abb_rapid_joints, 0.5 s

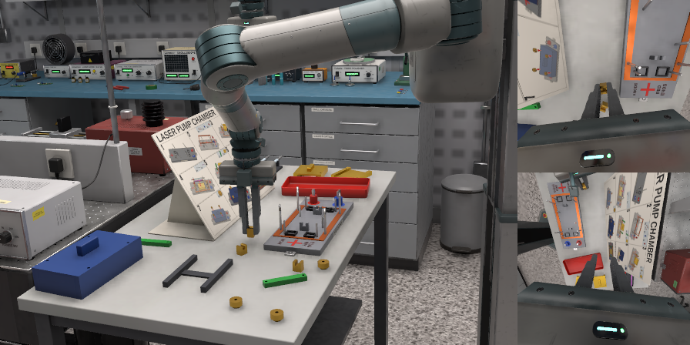R joints 120 37 -118 117 -72 72 6, 529 -179 355, 0 0 -100, 91 -42 0, 32. L joints 85 21 -124 106 -106 57 -3, 512 91 39, 0 0 -100, -100 5 0, 15. Torso joints 875. Base. Camera 223 1533 633, 17 -94 -29, -99 -16 -5
T_ROB_R: MoveAbsJ [120.3,37.0,-118.0,116.7,-71.8,72.3,5.8], vmax, fine, tool0;
T_ROB_R: g_MoveTo 32.3;
T_ROB_L: MoveAbsJ [85.2,21.5,-123.8,105.6,-106.4,57.4,-2.6], vmax, fine, tool0;
T_ROB_L: g_MoveTo 15.3;
Set_torso [875.4];
Set_base [0.0,0.0,0.0];

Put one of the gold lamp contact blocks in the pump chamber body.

T_ROB_L: MoveAbsJ [88.6,16.3,-115.8,117.0,-104.2,67.1,43.9], vmax, fine, tool0;
T_ROB_L: g_MoveTo 8.3;
Set_base [0.1,-0.1,0.0];
